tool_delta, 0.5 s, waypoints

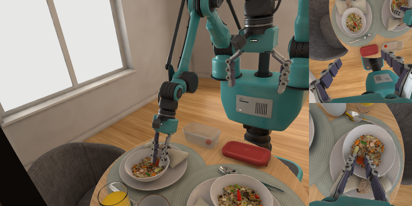R -57 516 642, -31 90 -31, -78 -5 63, 25. L 246 246 560, 0 100 0, -75 0 66, 116. Camera 1328, -6 41 91, 99 14 0

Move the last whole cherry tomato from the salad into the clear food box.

R506501480500500500499 L500500500
